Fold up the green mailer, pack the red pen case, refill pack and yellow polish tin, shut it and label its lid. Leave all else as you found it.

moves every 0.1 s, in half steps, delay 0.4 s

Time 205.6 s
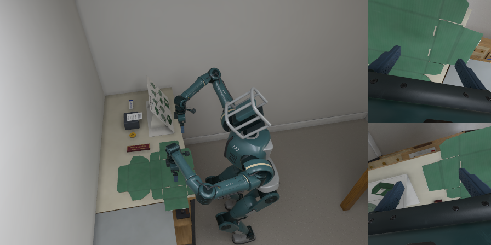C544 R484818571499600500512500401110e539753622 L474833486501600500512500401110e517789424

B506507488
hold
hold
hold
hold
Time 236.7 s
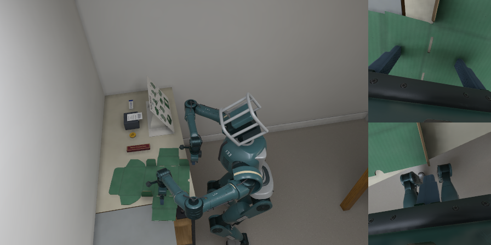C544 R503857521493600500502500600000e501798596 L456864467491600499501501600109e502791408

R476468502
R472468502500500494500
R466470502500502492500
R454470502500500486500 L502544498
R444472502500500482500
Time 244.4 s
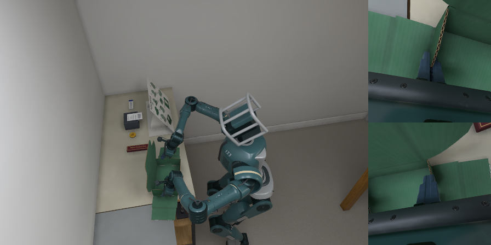C544 R451844524450586499499500600000e501790595 L456863466459591500499499600003e507789401

R511550604500500460500e534522542
R505560600500500458500e522524526
R500564592502500460500
R498546558502500474500
R498520522
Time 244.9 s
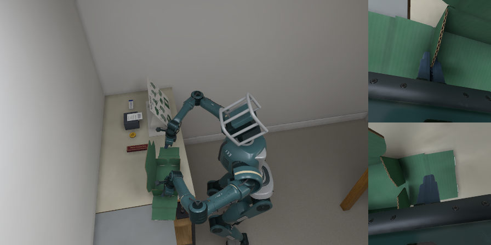C544 R457844546470595500499500600000e512792611 L456863466459591501499499600003e507789401

R498502502
hold
R498504498
R508522498500502498500
R518542498500504498500
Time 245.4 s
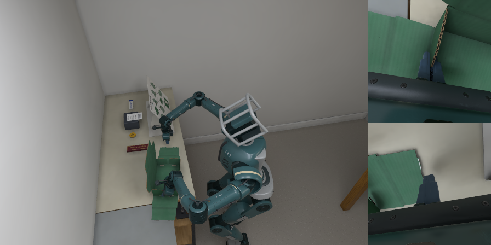C544 R458857567500600499499501600000e515797615 L456863466459591500499499600003e507789401

R516544500
R508532498500502500500
R500516490
R498508482
R498508474
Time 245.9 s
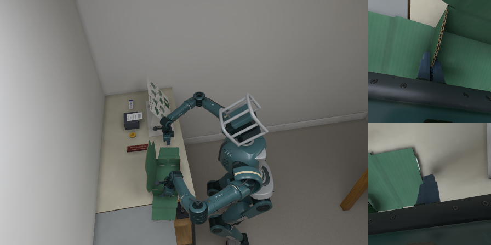C544 R460861567500600499501501600000e516798616 L456863466459591501499499600003e507789401

R500506470
R500494474488500500500
R498480478472498500500
R498470480460498500500
R498474480454498500500
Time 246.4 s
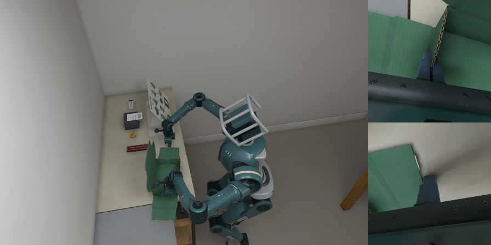C544 R461864565499600500502500600000e515799615 L456863466459591500499499600003e507789401

R498480478452500502500
R496482474452500504500
R496482472452502506500
R494484468452502508510
R492476458454506510507
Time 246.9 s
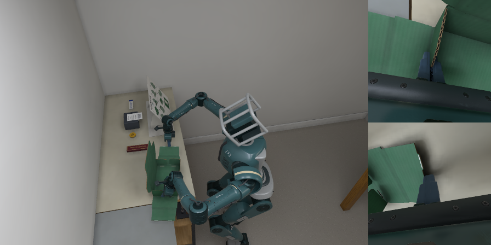C544 R461859563499598478502522597000e520801620 L456863466459591500500500600003e507789400

R488462452458510514517
R488464454470510512500e514502508
R490476464484508510524
R492486468494506506500
R494490468496506506519
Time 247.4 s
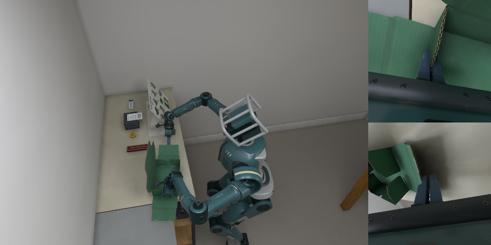C544 R460855558493583444501556583004e529806626 L456863466459591500499500600003e507789400

R492490472498506506500
R492492474500506506519
R490494472502506506500
R492496468502508506519
R492498462502508506500
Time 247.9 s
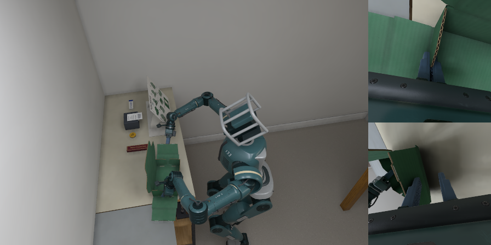C544 R458847547481570431501571571040e531806627 L456863465459591500499500600003e507789400

R492500456502508508500
R490504442502508508497
R492506426502506506486
R492508416504504504500e448486462
R494510418508504504496e446484456
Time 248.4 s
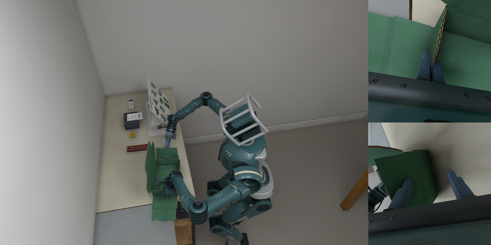C544 R457845541473569432501570571071e528806625 L456863465459591500499500600003e507789400

R496516440524502502500e442476448
R498528468544500500495
R496534494554500500500
R498538498556500498485
R498544504552500498500
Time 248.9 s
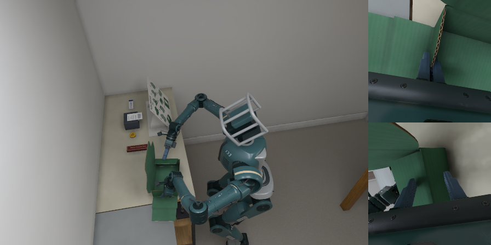C544 R455846522465569436501568573056e518803618 L456863465459591500499500600003e507789400

R498546508548500498490
R500552510546500500490
R502558516550500502490e466488432
R502552524540500500490e478490452
R502544532526502494490
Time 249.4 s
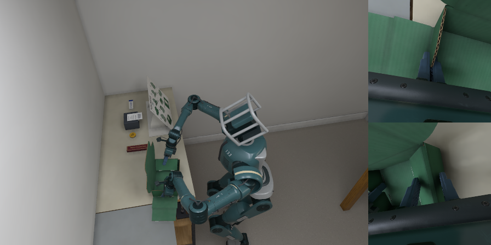C544 R455851520464589472502531595038e505794603 L456863465459591500499500600003e507789400

R502538532514502492490
R502538528510502492490
R502534526510502494490
R502534524510502492490
R502532524510502492490
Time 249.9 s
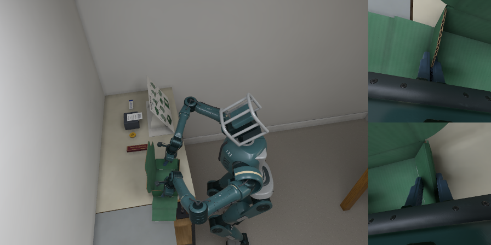C544 R455853520459591499501502600027e500788591 L456863465459591500498500600003e507789401

R502532522508502492490
R502530522508502494490
R502530522510502494491
R502528520510502494491
R502528520510502494492
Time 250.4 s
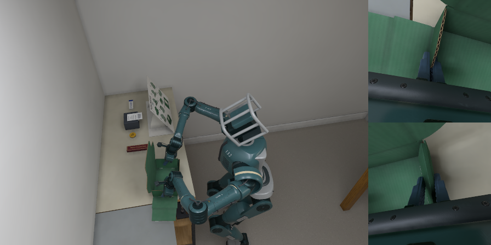C544 R455854521460592500501501600020e500789591 L456863465460591500498500600003e507789401

R502528520508502494492
hold
hold
hold
hold
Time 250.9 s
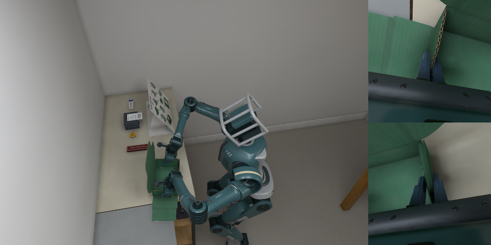C544 R455854522460592500501500600016e500789592 L456863465460592500499500600003e507789401

hold
hold
hold
hold
hold
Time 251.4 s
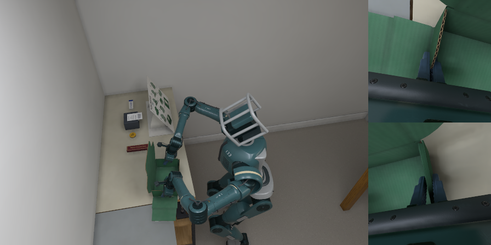C544 R455854522460592500501501600014e500789592 L456863465460592500498500600003e507789401

hold
hold
hold
hold
hold
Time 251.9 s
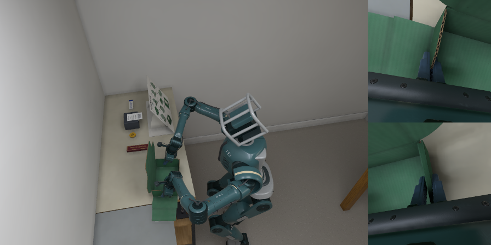C544 R455854522460592500501500600013e500789592 L455863465460592500499500600003e507789401

R502526516508502494490
hold
hold
hold
hold
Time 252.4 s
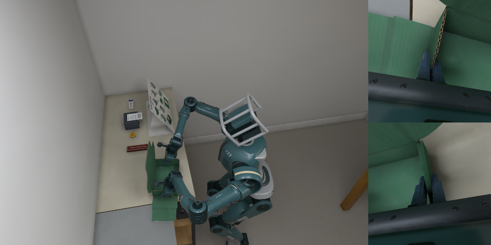C544 R455854522460592500501500600011e500789592 L455863465460592500499500600003e507789401

hold
R500516510
R498508506506500494500
R494500502
R492492500
R494492500
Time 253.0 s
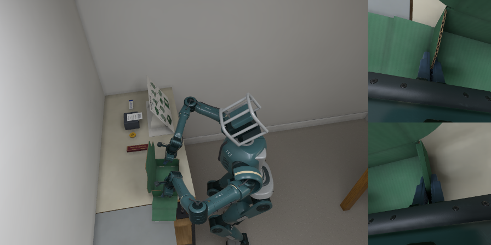C544 R455854523460592501501499600008e500789592 L455863465460592500499500600003e507789401

hold
R498500500
hold
hold
R498516500500502498508
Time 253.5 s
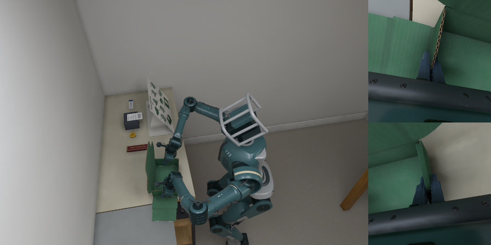C544 R454853522460592503500497600008e499788591 L455863465460592501498498600003e507789400

R498530500500502502500
R498542498500502506500
R500548498500500508508
R502556498498502508500
R502554498498502510500
R502542496498500508500
hold
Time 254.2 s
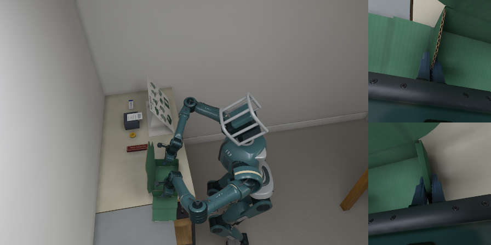C544 R454856523457590501500499600010e499790591 L455864465460592499498500600003e507789401

hold
hold
hold
hold
hold
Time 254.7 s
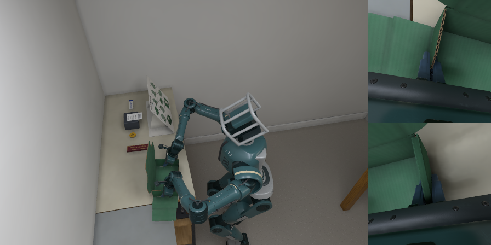C544 R453860522454589500501501600010e499792592 L455864465460592499498500600003e507789401

hold
hold
R502534498500500506490 L498518500500502508510
R498522498500500504500e498504496 L500514498500502506507
R496510498500500502500 L502508498500504504514
